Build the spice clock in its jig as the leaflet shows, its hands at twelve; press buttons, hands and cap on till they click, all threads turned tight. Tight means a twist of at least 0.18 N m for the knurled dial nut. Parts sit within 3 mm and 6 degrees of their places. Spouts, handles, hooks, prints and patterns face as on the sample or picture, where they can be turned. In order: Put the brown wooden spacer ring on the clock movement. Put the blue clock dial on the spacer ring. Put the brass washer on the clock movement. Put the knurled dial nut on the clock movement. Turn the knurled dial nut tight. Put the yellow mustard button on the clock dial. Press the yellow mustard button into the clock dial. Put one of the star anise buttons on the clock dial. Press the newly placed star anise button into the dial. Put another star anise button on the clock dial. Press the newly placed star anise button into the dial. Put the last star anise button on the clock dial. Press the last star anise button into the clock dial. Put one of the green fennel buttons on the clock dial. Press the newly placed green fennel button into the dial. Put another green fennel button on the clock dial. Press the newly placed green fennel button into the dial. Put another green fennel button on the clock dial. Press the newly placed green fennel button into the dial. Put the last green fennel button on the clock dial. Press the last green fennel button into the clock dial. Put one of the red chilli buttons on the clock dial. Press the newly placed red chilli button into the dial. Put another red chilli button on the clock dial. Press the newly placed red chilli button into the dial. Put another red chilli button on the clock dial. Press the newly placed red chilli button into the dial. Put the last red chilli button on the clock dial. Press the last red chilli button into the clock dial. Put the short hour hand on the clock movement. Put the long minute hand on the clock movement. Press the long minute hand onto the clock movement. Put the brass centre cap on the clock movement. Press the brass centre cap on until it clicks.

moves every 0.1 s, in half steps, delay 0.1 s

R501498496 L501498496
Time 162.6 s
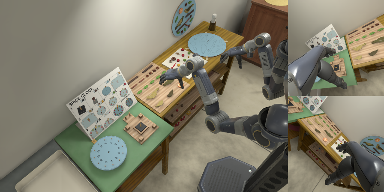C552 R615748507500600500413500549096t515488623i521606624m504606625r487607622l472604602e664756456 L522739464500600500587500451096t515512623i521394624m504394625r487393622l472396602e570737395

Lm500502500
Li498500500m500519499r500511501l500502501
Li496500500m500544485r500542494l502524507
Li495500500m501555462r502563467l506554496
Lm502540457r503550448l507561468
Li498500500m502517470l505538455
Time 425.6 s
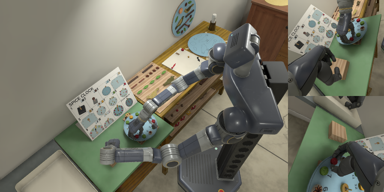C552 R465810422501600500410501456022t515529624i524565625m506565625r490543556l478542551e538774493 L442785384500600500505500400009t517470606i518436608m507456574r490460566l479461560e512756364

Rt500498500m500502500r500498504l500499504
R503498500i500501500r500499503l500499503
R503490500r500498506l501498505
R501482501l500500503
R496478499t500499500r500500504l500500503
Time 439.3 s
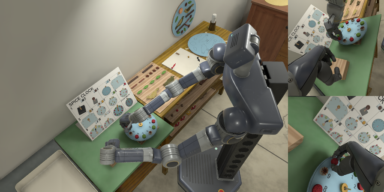C552 R449809436500600500417500556016t515531624i524562625m505563625r490543556l478542551e527766477 L442785384500600500505500400009t517470606i518436608m507456574r490460566l479461560e512756363

Rt500503499i500499500m500498499
R504500501t500499500i500501500m500501500
Rt500498500i500502500m500502500
Rt500497500i500503500m500503500
R501498501t500497500i500503500m500503500
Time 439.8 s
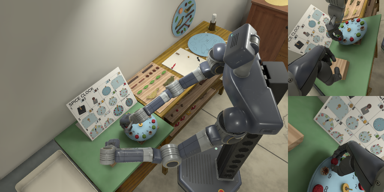C552 R449810436500600500417500556020t515530624i524564625m505565625r490543556l478542551e528766477 L442785384500600500505500400009t517470606i518436608m507456574r490460566l479461560e512756363

Rt500497500
Ri500502500r500499502l500500502
Rt500498500m501500500r500498506l501498505
R501490501m501500500r500498504l501496505
R503482503i500501500r500498506l501498505
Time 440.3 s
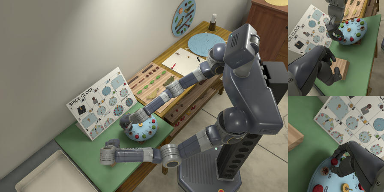C552 R449810436500600500417500556026t514526624i524567625m505568625r490542558l478542553e528766477 L442785384500600500505500400009t517470606i518436608m507456574r490460566l479461560e512756363

R497478506r500499505l500500503
R493478510l500500503
R484488518r500500502
R478500523r500500501
R484512518r500500501
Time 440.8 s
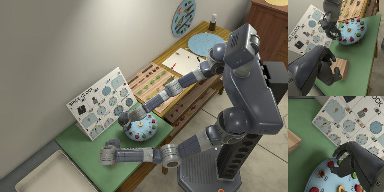C552 R447805438500600500417500556028t514526624i524568625m506568625r490540565l478539559e526765478 L442785384500600500505500400009t517470606i518436608m507456574r490460566l479461560e512756363

R496520507
R503524503t501500500
R504530504
Rt502501501
hold
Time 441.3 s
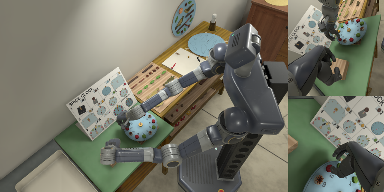C552 R445807440500600499417500555028t513525623i524568625m506568625r490540566l478539559e526764478 L443785384500600500505500400009t517470606i518436608m507456574r490460566l479461560e512756363

Rt503500502
R504530504t504501501
R504528504
R507510504t505501501
R507490504
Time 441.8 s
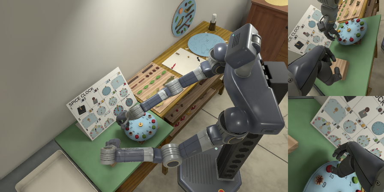C552 R444807440501600499417501555029t513525624i524568625m506568625r490540566l478539559e526764478 L443785384500600500505500400009t517470606i518436608m507456574r490460566l479461560e512756364

R503470503t504500501
R503454500t501500500
R506466500t498500499
hold
hold
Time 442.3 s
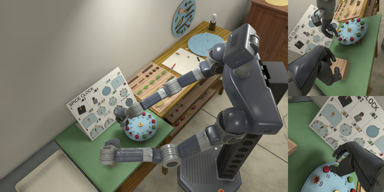C552 R445800440500600500417500556028t517525625i524568625m506568625r490540566l478539559e525763478 L442785384500600500505500400009t517470606i518436608m507456574r490460566l479461560e512757363

hold
hold
hold
Rt499499500i499502501
Rt499491502i498511503m499492494
Rt499478502i496524502m499481478
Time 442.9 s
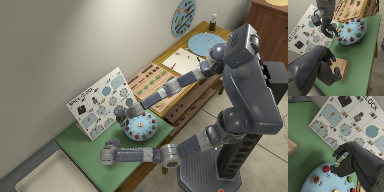C552 R445800440500600500417500556028t515525624i524569625m506568625r490540566l478539559e525763478 L442785384500600500505500400009t517470606i518436608m507456574r490460566l479461560e512756363

Rt500469499i494531498m500477461
Rt500472497i494525496m500486460
Rt501483497i498514497m501496474
Ri497505498m501500489
Rm500500496
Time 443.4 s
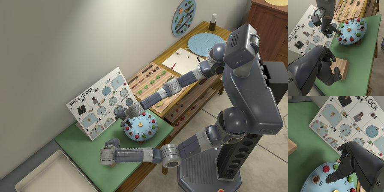C552 R445800440500600500417500556070t515490624i517605624m506544578r490540566l478539559e525763478 L442785384500600500505500400009t517470606i518436608m507456574r490460566l479461560e512756363

Rm500499498
R510500515500502500500t500508501i500492501
R528502540500508500500t500511501i500488501e515518533
R544504565499512501500t500513500i500489500e529530551
R554504583499514501500t500510497
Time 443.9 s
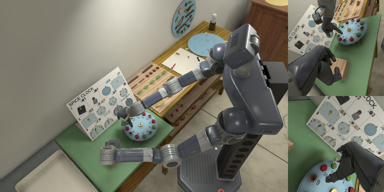C552 R447801444500600500418500558059t515495624i515595627m506543574r490540566l478539559e527765482 L442786384500600500505500400009t517470606i518436608m507456574r490460566l479461560e512756363

R562506592500518500500t500511490i500492488
R563508594501524499500t500513483i501489482
R562508592501528499500i501490484
R562508592501530499500t500511491i501491492
R563508591500530500500t501511497i501490498e554528530
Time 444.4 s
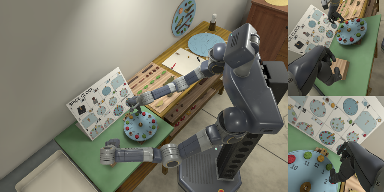C552 R463802468500600500431500573031t516515609i516578609m506543574r490540566l478539559e541776495 L442785384500600500505500400009t517470606i518436608m507456574r490460566l479461560e512756364

R564508589500530500500t501509499
R567508589501530499500t500501500i500499500m500500499r500500499
R570508586501530499500t500497500i500498500m500501500r500500501
R573508583501530499500t500499500i500497500m500500501r500500501
R575506581501530499500t501503500m500500501
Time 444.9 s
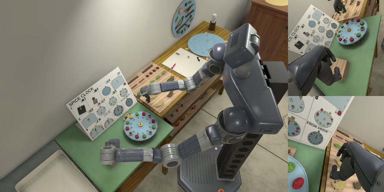C552 R481805493499600499455500589019t516523606i517570607m506544574r490540566l478539559e559785500 L442785384500600500505500400009t517470606i518436608m507456574r490460566l479461560e512756363

R577506579500530500500
R578508580500532500500t500501500r500500499e562518483
R577508579501532499500t500502499i501496499m500500498r500500498l501500499
R577508579501530499500t500502500i500499500m500500499r500500499l501500500
R577508579501530499500t500502500i500498500
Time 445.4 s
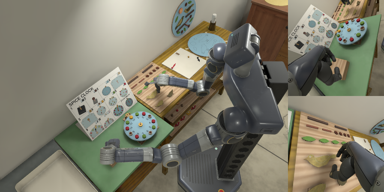C552 R502807515499600499483501598014t517526606i517566607m506543574r490540566l479539559e577791495 L442785384500600500505500400009t517470606i518436608m507456574r490460566l479461560e512756364

R577506579501530499500i499502501m500500501r500500501l500500501
R577506579500530500500
R577508579500530500500i500501500
R575508581501530499500
R577508579501530499500
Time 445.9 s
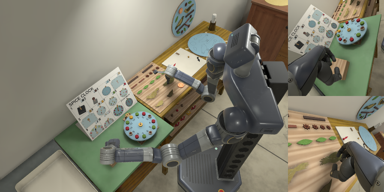C552 R523809537499600499511501599012t517528606i517566608m506543574r490540566l479539560e586793485 L442785384500600500505500400009t517470606i518436608m507456574r490460566l479461560e512756364

R575508578501530501500
R575506578501530501500
R577506579501530499500
R577506579501530499500
R577506579500530500500e500494538
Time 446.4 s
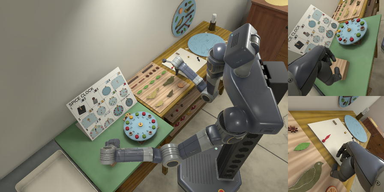C552 R544811559499600499539501592012t517528606i518566608m506543574r490540566l479539560e586793486 L442785384500600500505500400009t517470606i518436608m507456574r490460566l479461560e512756364

R577506579500530500500e502492545
R577506579501530499500e500492547
R575508578501530499500e499490551
R575506578501530501500e502486554
R577506579501528501500
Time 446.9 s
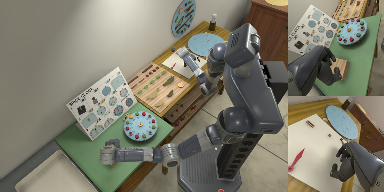C552 R565814581500600499564501577012t517528606i518566608m506543574r490540566l479539560e586791498 L442785384500600500505500400009t517470606i518436608m507456574r490460566l479461560e512756364

R578506578501524499500
R575506575501518499500
R566504567500514500500
R552502553500512500500
R534500534503508500500
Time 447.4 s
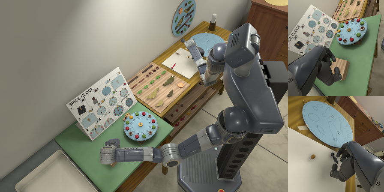C552 R585816602499600499579501562012t517528606i518566608m506543574r490540566l479539560e588785513 L442785384500600500505500400009t517470606i518436608m507456574r490460566l479461560e512756364

R516500512
hold
hold
hold
hold
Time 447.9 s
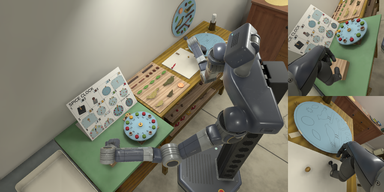C552 R590816607499600500581501559012t517528606i518566608m506543574r490540566l479539560e588783516 L442785384500600500505500400009t517470606i518436608m507456574r490460566l479461560e512756364

hold
R500498497
hold
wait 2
R500512497
R500526497499500499500
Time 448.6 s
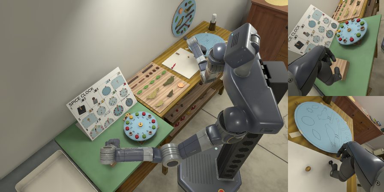C552 R589816606499600500581500559012t517528606i518566608m506543574r490540566l479539560e588783516 L442785384500600500505500400009t517470606i518436608m507456574r490460566l479461560e512756364

R500530497
R501526499
R501518499
R501508499
R501502499
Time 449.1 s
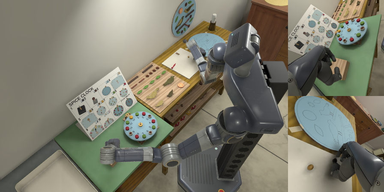C552 R589823606500600499581500559012t517528606i518566608m506543574r490540566l479539560e588784515 L442785384500600500505500400009t517470606i518436608m507456574r490460566l479461560e512756364

hold
hold
Rt500504500i500496500
Ri500495500
Rt501504500
Ri501495500
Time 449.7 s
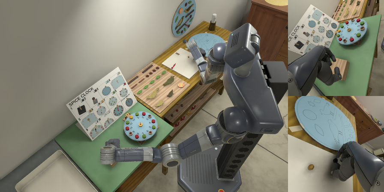C552 R589823606500600499581500559008t517530606i518563608m506543574r490540566l479539560e588784515 L442785384500600500505500400009t517470606i518436608m507456574r490460566l479461560e512756364

Rt500502500i500495500
Rt500502500i501495500
Rt500499500i500499500
Rt500501499i500498498m500500499r500500499l500500499
Rt501504498i501496497m500500497r500500497l500500497
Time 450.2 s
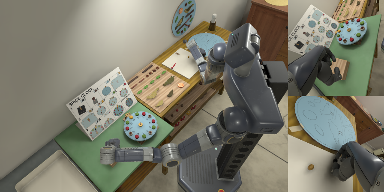C552 R589823606500600499581500559003t518532607i518559608m506543574r490540566l479539560e588784515 L442785384500600500505500400009t517470606i518436608m507456574r490460566l479461560e512756364

Rt501505497i501495497l501500497
R500496494m500500497r500500497l501501497
R488486478501492501500t500505498i501494498m500500497r500500497l501501497
R471476457501484501500m500500497r500500497
R455476434500476500500m500500497r500500497l500500498e505526442
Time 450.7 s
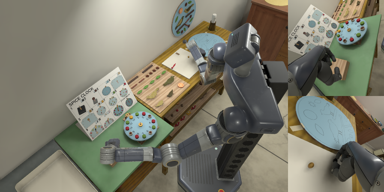C552 R588822605500600500579500561002t518534605i518558608m506543570r490540562l479540556e588785513 L442785385500600500505500400009t517470606i518436608m507456574r490460566l479461560e512756364

R444482419500468500500m500500497r500500497l500500498e506528429
R449488423500464500500
R456492435500462500500m500500497r500501498l500501498
R462494443500462500500
R464494448500462500500
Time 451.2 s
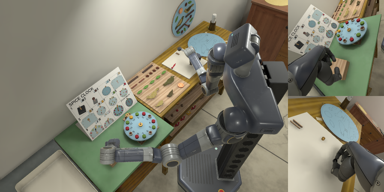C552 R574818586500600500558500582002t518534606i519558608m506543565r490540558l479540553e588792495 L442785384500600500505500400009t517470606i518436608m507456574r490460566l479461560e512756364

R464494448499462501500m500501498r499501499l500501499
R464494448499462501500
R464494448500462500500
R464494448500462500500m500501500r500501499
R464494448500464500500
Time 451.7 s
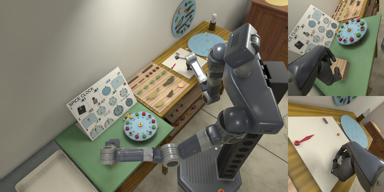C552 R564816571500600500524500597002t518534606i519558608m506544563r490541557l478542551e588793478 L442785384500600500505500400009t517470606i518436608m507456574r490460566l479461560e512756364

R464494448500464500500
R464494448499462501500
R465494449499462501500
R465492449500462500500
R464494448500462500500
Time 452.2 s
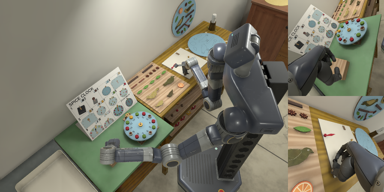C552 R553815557500600500489500599003t518534606i519558608m506545563r490542556l478542551e587792465 L442785384500600500505500400009t517470606i518436608m507456574r490460566l479461560e512756364

R464494448499462501500
R465494449499462501500e500490467
R465494449500462500500
R465494449500464500500
R464494448499462501500
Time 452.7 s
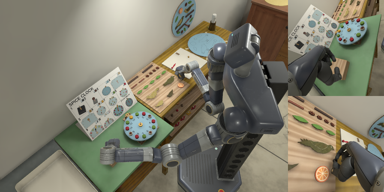C552 R543813543500600500454500589003t518534606i519558608m506545563r490542556l478542551e588789455 L442785384500600500505500400009t517470606i518436608m507456574r490460566l479461560e512756364

R464494448499462501500
R464494448500462500500
R465494449500462500500
R465494449499462501500
R465494449499464501500
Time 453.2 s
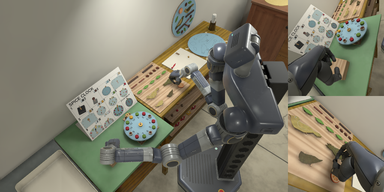C552 R532811528500600501425500566003t518534606i519558608m506545563r490542556l478542551e592788452 L442785384500600500505500400009t517470606i518436608m507456574r490460566l479461560e512756364

R464494448500464500500
R464494448500462500500e503506514
R465494449497462500500e499508518
R465494449497462500500
R464494448500462500500
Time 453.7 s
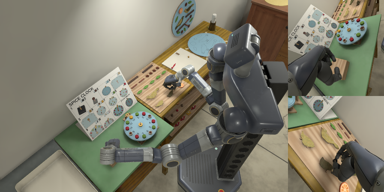C552 R522810514500600500407500536003t518534606i519558608m506545563r490542556l478542551e594789454 L442785384500600500505500400009t517470606i518436608m507456574r490460566l479461560e512756364

R465494449500462500500
R464492450499462501500
R463492449499462501500
R465494449500462500500
R465494449500462500500
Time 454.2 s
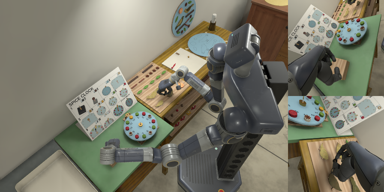C552 R511808499500600500400500499003t518534606i519558608m506545563r490542556l478542551e594791464 L442785384500600500505500400009t517470606i518436608m507456574r490460566l479461560e512756364

R465494449499464501500
R465494449499464501500
R464492448499462501500
R464492448499462501500
R465492449499462501500
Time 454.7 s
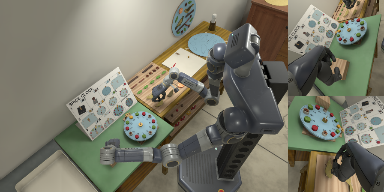C552 R501807485500600500407500464003t518534606i519558608m506545563r490542556l478542551e589793481 L442785384500600500505500400009t517470606i518436608m507456574r490460566l479461560e512756364

R465492449500462500500t501505498i501493496r500501499
R464494448500464500500e445482572
R464494448499464501500
R465492449499462501500
R464492448499462501500
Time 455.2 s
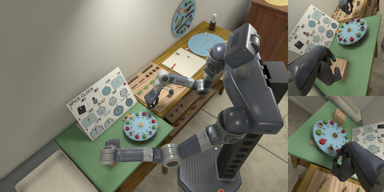C552 R490805470501600501426501433003t518534606i518558608m506545563r490543556l478542551e575789499 L442785384500600500505500400009t517470606i518436608m507456574r490460566l479461560e512756364

R463492446499464501500
R459492441499464501500
R451490430499464501500
R445492421499466501500
R452496431499474501500
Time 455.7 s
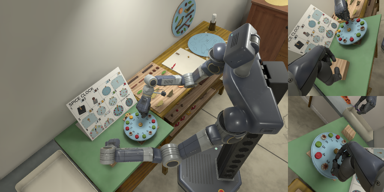C552 R478803454500600500454501411003t518534606i518558608m506545563r490543556l478542551e553780507 L442785384500600500505500400009t517470606i518436608m507456574r490460566l479461560e512756364

R467500450499482501500
R485500475499490501500
hold
hold
hold
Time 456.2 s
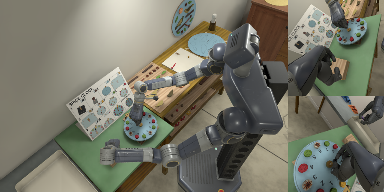C552 R470803442500600500468500405003t518534606i518558608m506545563r490543556l478542551e540773503 L442785384500600500505500400009t517470606i518436608m507456574r490460566l479461560e512756363

hold
hold
R501500501
R503502503
hold
hold
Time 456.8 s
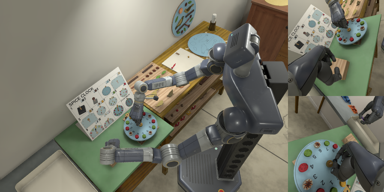C552 R470803443500600500468500405003t518534606i518558608m506545563r490543556l478542551e541773503 L442785384500600500505500400009t517470606i518436608m507456574r490460566l479461560e512756363

hold
R499498501500498500500
R497498503
R499502501500498500500
R501508501
R503512500
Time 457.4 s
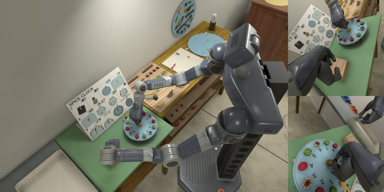C552 R470804443500600500469500405003t518534606i518558608m506545563r490543556l478542551e540773503 L442785384500600500505500400009t517470606i518436608m507456574r490460566l479461560e512756363

R503514500
R503516500
R503516500
R501516501
R501512501
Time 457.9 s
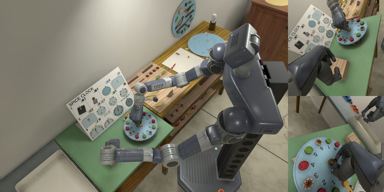C552 R470808443500600500469500405003t518534606i518558608m506545563r490543556l478542551e541774502 L442785384500600500505500400009t517470606i518436608m507456574r490460566l479461560e512756363

R503508500
R503506500
hold
hold
hold
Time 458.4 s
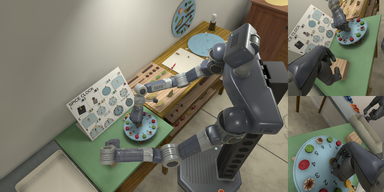C552 R470810443500600500470500405003t518534606i518558608m506545563r490543556l478542551e542775502 L442785384500600500505500400009t517470606i518436608m507456574r490460566l479461560e512756363

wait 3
R503498500
hold
hold
Rt501511495i503487492m500499501r500500501l500500501
Rt502520488i505480485m500499502r500499502
Rt503526483i506476480m500500501r500500501
Ri506475479
Rt503527482i506474478m500501499r500501499l501500499
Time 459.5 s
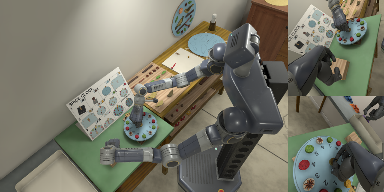C552 R470810443500600500470500405002t518534606i518558608m506544564r490542557l478542552e542775502 L442785384500600500505500400009t517470606i518436608m507456574r490460566l479461560e512756363

R503500500i507474478
R503502500m500500499
hold
hold
R501500501500504500500
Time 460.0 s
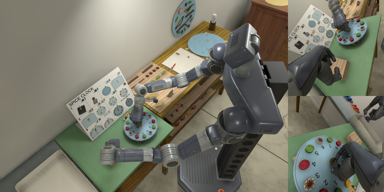C552 R470810443500600500469500405002t517535606i518558609m506545563r490543556l479542551e542775502 L442785384500600500505500400009t517470606i518436608m507456574r490460566l479461560e512756364

R501502501500508500500
R503510500
R503518500
R503526500
R503532500
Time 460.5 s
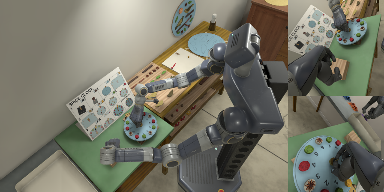C552 R470811443499600499466499406002t517535606i518558608m506545563r490543556l479542551e543776502 L443785384500600500505500400009t517470606i518436608m507456574r490460566l479461560e512756364

R503532500t504526482i506473479
Re500500503
R503528500i506474481
hold
R503526500
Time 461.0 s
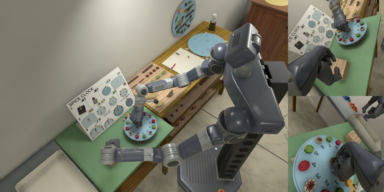C552 R470811443499600499466499406002t517535605i519559607m506545563r490543556l479542551e543775503 L443785384500600500505500400009t517470606i518436608m507456574r490460566l479461560e512756364

R503518500
R503508500t503521488i504479488
R503502500t501508497i501492497
R503498500t500499499i500501499
R503498500t500497500i500502499
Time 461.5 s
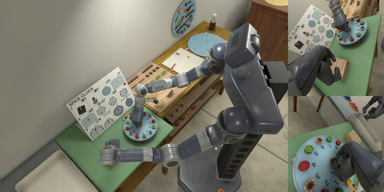C552 R470811443500600500466500406002t517534606i518558608m506545563r490543556l479542551e543775503 L442786384500600500505500400009t517470606i518436608m507456574r490460566l479461560e512756364

R503492500t500496500i500504500
R503472500t500496500i500504500
R504454504t500496500i499505500m500499505r500498503l500498504
R511454521500506500500i499504500m500500506r500499503l500499503
R520466540500512500500m500500506r500498506l500498506
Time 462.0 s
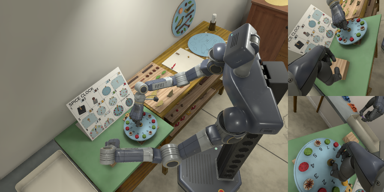C552 R470804444500600500466500406011t517529606i518564607m506544566r490542558l478540553e542774503 L442785384500600500505500400009t517470606i518436608m507456574r490460566l479461560e512756363

R532484565500518500500m500500506r500499505
R542498585500522500500m500499505r500500504l500500503
R543506592500528500500r500500502l500500502
R543508589501534499500t500500501r500500502
R543510589501536499500m500500501e573530497
